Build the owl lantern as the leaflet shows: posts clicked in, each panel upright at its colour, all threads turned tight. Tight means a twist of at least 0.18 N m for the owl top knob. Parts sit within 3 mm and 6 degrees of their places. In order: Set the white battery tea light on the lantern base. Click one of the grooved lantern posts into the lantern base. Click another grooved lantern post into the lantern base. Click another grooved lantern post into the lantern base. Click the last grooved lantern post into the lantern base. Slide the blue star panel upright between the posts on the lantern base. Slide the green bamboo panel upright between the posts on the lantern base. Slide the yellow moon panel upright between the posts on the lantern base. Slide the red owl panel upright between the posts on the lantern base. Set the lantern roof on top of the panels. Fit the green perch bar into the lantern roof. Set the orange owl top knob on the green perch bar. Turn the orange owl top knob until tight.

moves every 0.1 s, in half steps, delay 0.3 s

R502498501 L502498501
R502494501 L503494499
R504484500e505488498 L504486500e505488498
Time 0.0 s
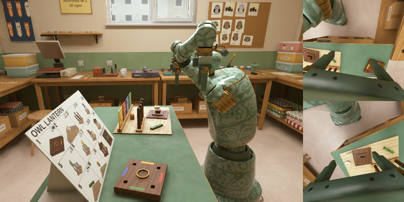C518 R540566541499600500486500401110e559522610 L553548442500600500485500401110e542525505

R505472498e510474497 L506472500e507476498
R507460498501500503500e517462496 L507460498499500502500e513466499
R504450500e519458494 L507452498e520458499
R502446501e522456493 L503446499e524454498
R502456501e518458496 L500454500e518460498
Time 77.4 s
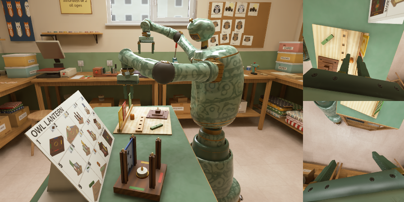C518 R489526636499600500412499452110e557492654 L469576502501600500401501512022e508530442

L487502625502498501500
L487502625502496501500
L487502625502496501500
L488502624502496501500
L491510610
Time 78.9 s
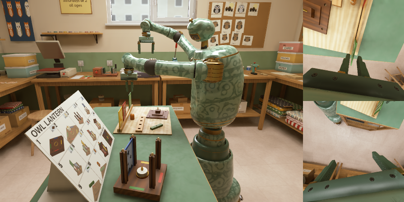C518 R489526637499600500412499452110e557492654 L463586564502600501400502506022e502534503

L502552501
L502548501
L500536500
L500518500
L502504501
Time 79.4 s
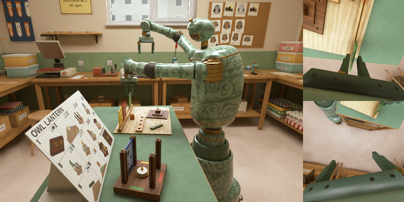C518 R489526637499600500412499452110e557492654 L463596564502600501400502506022e502541503

hold
hold
L501498498500500500478
hold
hold
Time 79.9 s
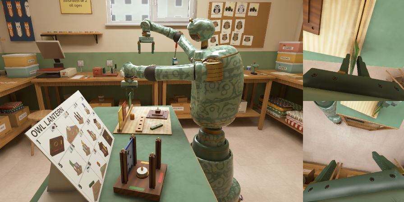C518 R489526637499600500412499452110e557492654 L463600564502600501400502506022e502542503

hold
hold
hold
L500482500
L500462500
L501438498
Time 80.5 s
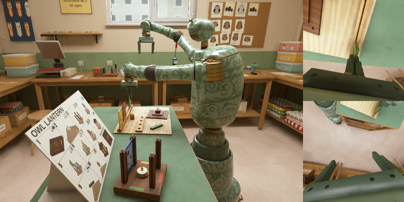C518 R489526637499600500412499452110e557492654 L463600564502600501400502506003e502542503

L503424493500498500500
L507436471500494500500
L510458446500488500500
L513472415500482500500
L517478391499478497500e489502382
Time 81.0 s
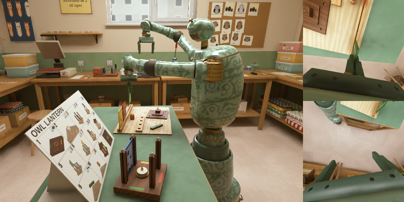C518 R489526637499600499412499452110e557492654 L463585562501600501400501504003e501533499

L519480381499474497500
L519482377499474497500
L519482375499474497500
L521480375501474498500
L520480377500474500500
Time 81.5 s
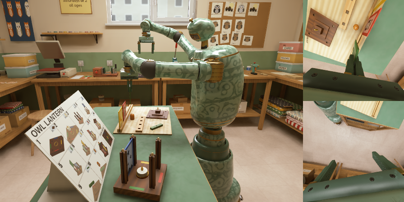C518 R489526636499600499412499452110e557492654 L467578533501600501401501483003e499533468

L519480377498474499500
L519480377499474497500
L519480377499474497500
L519480375498472499500
L519480375498472499500
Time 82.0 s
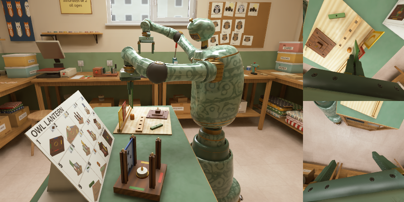C518 R489526637499600499412499452110e557492654 L472573500501600501408501460003e509531438

L519480377498474499500
L519480377498474499500
L519482375498474499500
L519480375500474500500
L519480377501474498500
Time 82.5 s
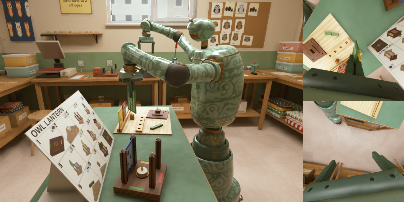C518 R489526636499600499412499452110e557492654 L476567466501600501421501438003e528530418

L519480377498474499500
L519482375498474499500
L519482375498474499500
L519480375498472499500
L519480377498472499500
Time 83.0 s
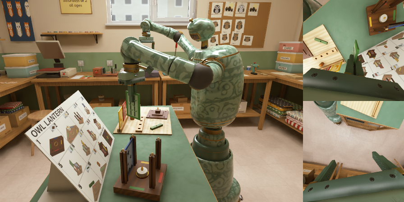C518 R489526637499600499412499452110e557492654 L481562432501600501438501421003e545530407

L519482377498474499500
L519482375498474499500
Re500502500 L520482377498474499500e502480501
L518486383498476499500e495472507
L516498399496480499500e491478507
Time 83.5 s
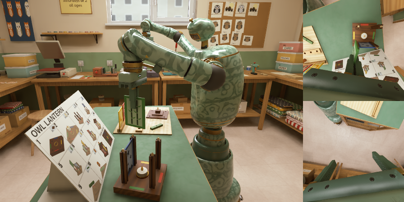C518 R489526636499600500412499452110e557492654 L485556399500600502460502408003e552529405

L512516421496484499500e491488507
L508530452497490501500
L503534480497496501500
L502522494
hold
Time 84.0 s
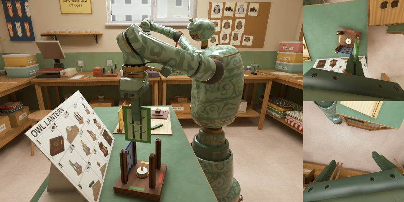C518 R489526636499600500412499452110e557492655 L488559375500600501476501403003e550525406

hold
hold
L500506500
L498512499499498502500
L498514499
L501512498
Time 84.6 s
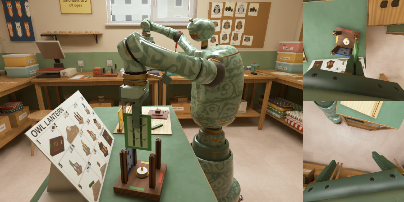C518 R489526636499600500412499452110e557492654 L489561375500600500476500403003e551527405

L502510501
L502508501
hold
hold
hold
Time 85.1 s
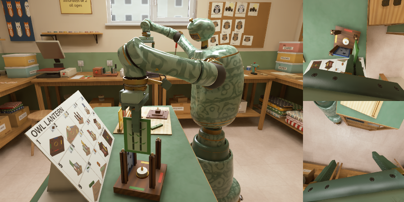C518 R489526636499600500412499452110e557492654 L488565375500600500477500403003e552528405

L500508500
L500522500
L500540500
L502552501
L502558501
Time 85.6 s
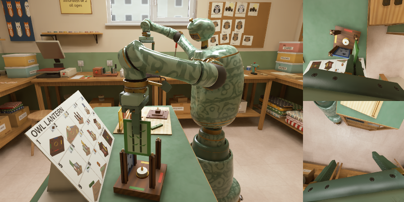C518 R489526636499600500412499452110e557492655 L488568375500600500477500403003e552529405

L501560498
L500560500
L500558500
L502550501
L503542499
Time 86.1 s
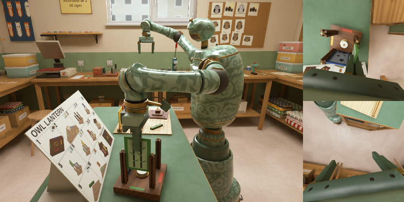C518 R489526636499600500412499452110e557492655 L488584375500600500477500403003e555533404

L503528499500502500500
L500516500
L500506500
hold
hold
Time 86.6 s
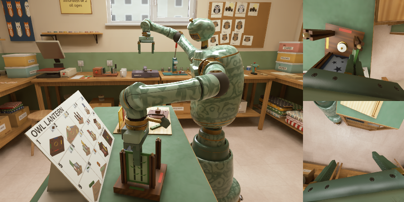C518 R489526636499600500412499452110e557492655 L488594375500600500476500403003e555535404

L502500501500500500519
hold
hold
L500498500
L500490500
L500474500
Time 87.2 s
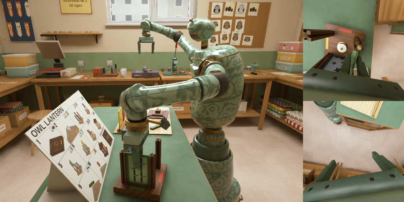C518 R489526636499600500412499452110e557492654 L488595375500600501476501403022e555535404

L501448503
L500422504
L495418526500508500500
L485436556500520500500
L477464585500532500500
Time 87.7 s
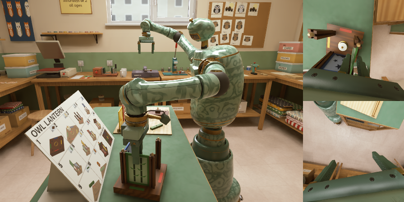C518 R489526636499600500412499452110e557492654 L488586375500600500476500403022e555534404

L471490606500538500500
L467504616501540498500
L466508620501544498500
L467508622500544500500
L467508622502542501500e461486513
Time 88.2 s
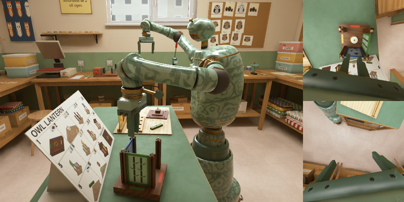C518 R489526636499600500412499452110e557492654 L482575399500600500449500414022e553532404

L468508620503544499500
L468508620502544501500
L467510622502544501500
L467508622502544501500
L465508621500542500500
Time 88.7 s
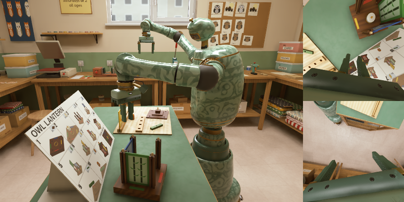C518 R489526636499600500412499452110e557492655 L474578428501600500421500438022e542529409

L467508622500542500500e428486554
L468508620503544499500
L466506618502544501500
L469508610502538501500
L476508593502532501500
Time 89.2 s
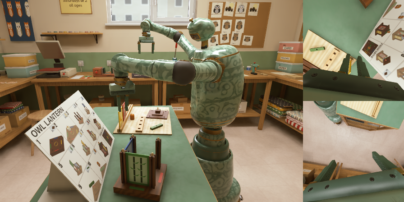C518 R489526636499600500412499452110e557492654 L465580461501600500403501475022e523526423

L482514566502524501500
L491524535502512501500
L498524512500504500500
hold
L500502500
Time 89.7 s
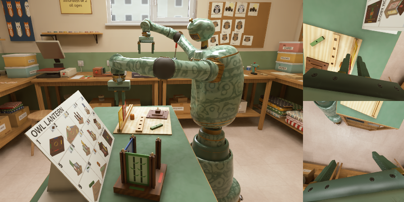C518 R489526637499600500412499452110e557492654 L458584486501600500400501505022e511527436

hold
hold
L500514500
L500528500
L500542500
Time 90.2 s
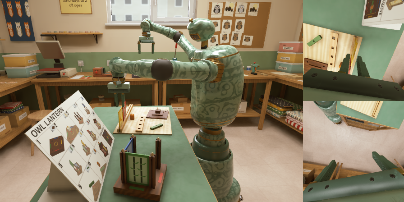C518 R489526636499600500412499452110e557492654 L458586487501600500400501506022e511528437

L500550500
L500546500
L500534500
L500516500
L500504500
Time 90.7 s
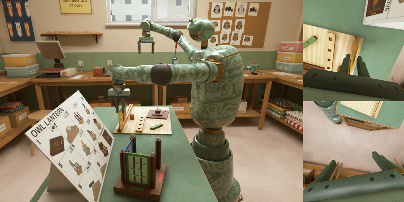C518 R489526636499600500412499452110e557492654 L458598487502600500400502506022e510534437

hold
L502498501500500500478
hold
hold
hold
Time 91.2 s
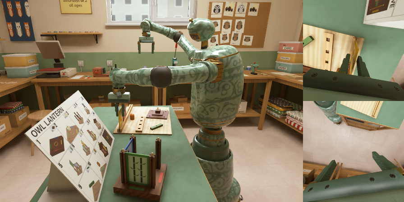C518 R489526636499600500412499452110e557492654 L458600487502600500400502505017e510535437

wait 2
L500484500
L501464498
L501434496
L505412491502496501500
L516412468502484501500
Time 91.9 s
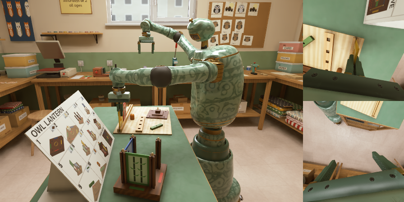C518 R489526636499600500412499452110e557492654 L458597487502600500400502506003e510533437

L527426440500474500500
L537448413498462499500
L542466398499454497500
L546474394501452498500
L547474392500450500500
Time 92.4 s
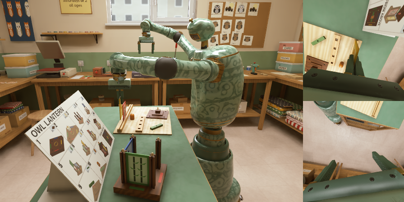C518 R489526637499600500412499452110e557492654 L461577477500600501400500491003e519524427

L548474390498450499500
L546476389499450497500
L546476389499450497500
L546476389498450499500
L548476390498450499500
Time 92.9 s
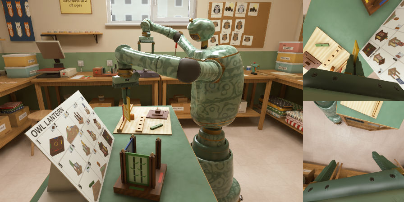C518 R489526636499600499412499452110e557492654 L473569448500600501415501447003e538526411

L548474390500450500500
L545474391500450500500
L545478393499452497500
L539482408499460497500
L531488428498468499500
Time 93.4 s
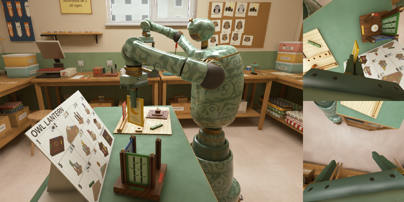C518 R489526636499600499412499452110e557492654 L486562417500600502448501414003e555530404

L519506454498478499500
L508520478498490499500
L503516493
L501506498
hold
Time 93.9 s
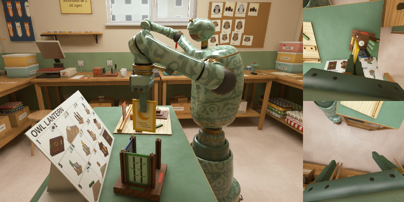C518 R489526636499600500412499452110e557492654 L493560398500600501476501403003e561533402

hold
L502506501
L502514501501498498500
L503514499
L503512499500500500500
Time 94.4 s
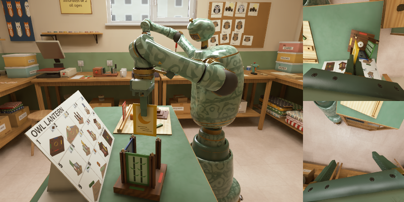C518 R489526636499600500412499452110e557492654 L493561398500600501476501403003e561534402

L502510501
L502508501
hold
hold
hold
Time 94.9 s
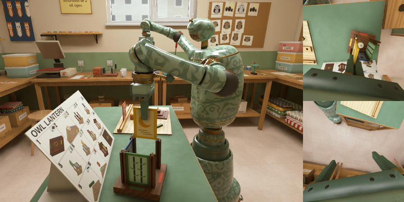C518 R489526636499600500412499452110e557492654 L494565398501600501477501403003e562534402

L500510500
L500522500
L502538501
L502554501
L500560500
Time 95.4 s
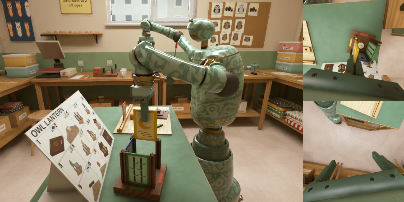C518 R489526636499600500412499452110e557492654 L494568398501600501477501403003e563535402

L500560500
L500558500
L502558501
Re502500501 L502552501e506514500
L502542501
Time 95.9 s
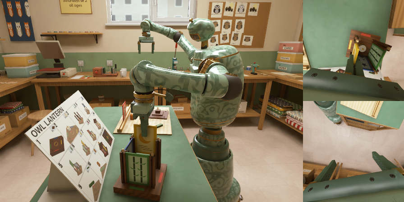C518 R489526636499600500412499452110e557492654 L494584398501600501477501403003e565537401

L500526500
L502516501498502499500
L500508500
hold
hold
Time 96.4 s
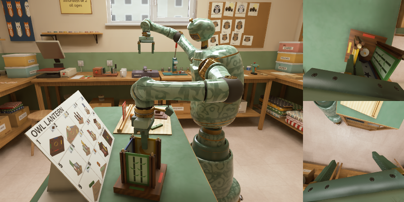C518 R489526636499600500412499452110e557492654 L494595398501600500477500403003e566539401

hold
L500500500
hold
hold
hold
L500500500500500500519
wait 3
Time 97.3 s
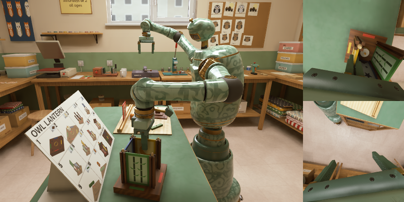C518 R489526636499600500412499452110e557492654 L494595398501600500477500403005e566539401

L502492501
L500478500
L501460498
L502438501
L498432510500502500500
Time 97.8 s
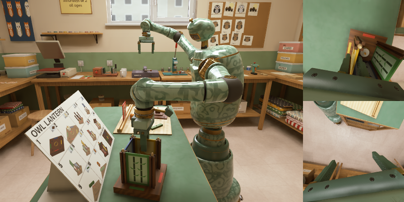C518 R489526636499600500412499452110e557492654 L494594398501600500477501403022e566539401

L491448529500510500500
L484470554500518500500
L476488581500528500500
L469500599500536500500
L466502609500538500500
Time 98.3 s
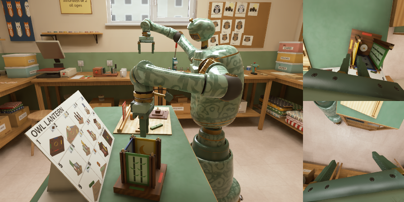C518 R489526636499600500412499452110e557492654 L492579402500600500471500404022e563536402

L466502613502538501500
L465502615502540501500e437468521
L465502615502542501500e429466529
L465502615502540501500e425470534
L465502615502540501500e425474540
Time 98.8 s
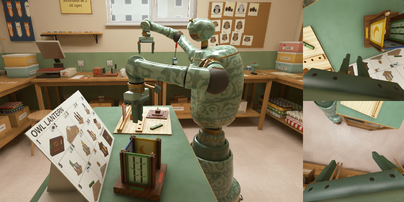C518 R489526636499600500412499452110e557491654 L483580434501600500438500422022e549530406

L463500614502540501500e423474550
L463500614502540501500
L463502614502540501500
L465502615502540501500
L463502614502540501500
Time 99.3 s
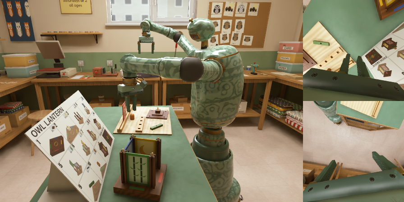C518 R489526636499600500412499452110e557492654 L474580462501600500415501447022e529522419

L463502614501540503500
L463502614501540503500
L466502607500538500500
L473504590500532500500
L479510567501524503500
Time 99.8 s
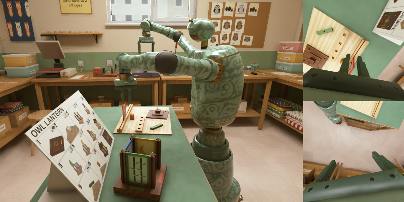C518 R489526636499600500412499452110e557492654 L465581494502600500401502483022e510520441

L486518537
L494522515502504501500
L499512504502502501500
L500502500
hold
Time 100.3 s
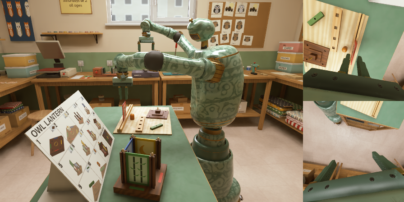C518 R489526637499600500412499452110e557492654 L459585512502600500400502505022e503522455

hold
L501514498
L501530498
L501544498498500499500
L500550500
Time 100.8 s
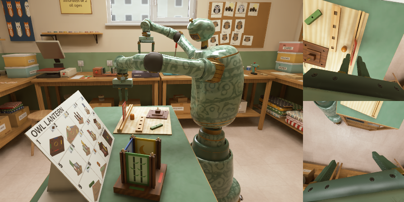C518 R489526637499600500412499452110e557492654 L459586513501600501400501506022e503523455

L502546501
L502534501
L501518498
hold
hold
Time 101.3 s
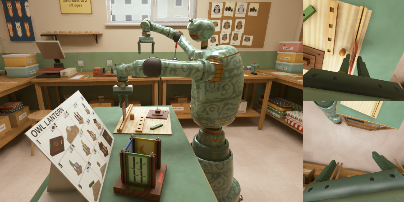C518 R489526637499600500412499452110e557492654 L459598512502600500400502505022e502529456

L502498501500500500478
hold
hold
hold
hold
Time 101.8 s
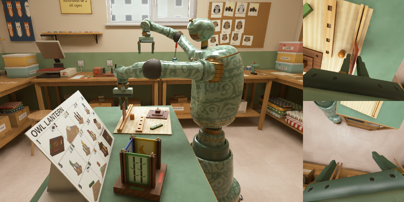C518 R489526637499600500412499452110e557492654 L459600512502600500400502506003e502530456

hold
L500482500
L502462501
L503434497
L506414489
L515416465500502500500e523444468
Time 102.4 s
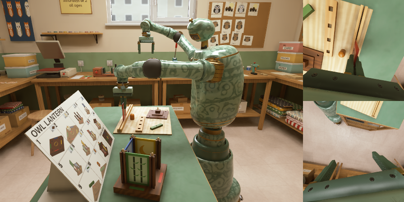C518 R489526636499600500412499452110e557492654 L459596512502600500400502506003e502528455

L524430436e534454442
L531452411501502498500
L537472396501504498500
L540484389498504499500
L540484387498504499500
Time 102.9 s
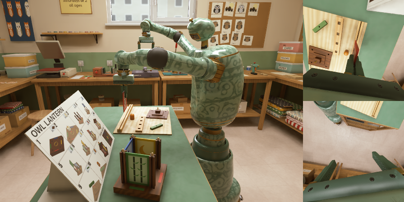C518 R489526637499600500412499452110e557491655 L464576500501600500400501507003e510516443

L541482385498504499500
L541482385498506499500
L541484385
L540484387499504497500
L540482387499504497500
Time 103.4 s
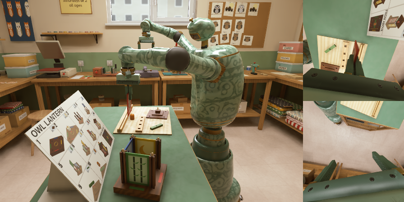C518 R489526636499600499412499452110e557492655 L474571469500600500401500512003e528517420

L541482385498504499500
L541484385498504499500
L540484387498506499500
L538484386
L539484384499504497500
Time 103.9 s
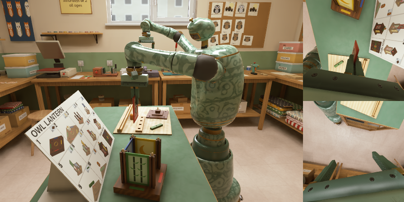C518 R489526636499600499412499452110e557492655 L484566438500600501401500516003e549524407

L541482385499504497500
L541482385498504499500
L541484385496504499500
L539484391496504499500
L531486411
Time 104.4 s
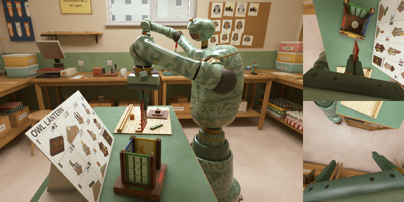C518 R489526636499600500412499452110e557492655 L496560403500600501402500521003e562534402

L525492433498502499500
L518500451
L509514469
Re501500498 L504520484e511496498
L502512494
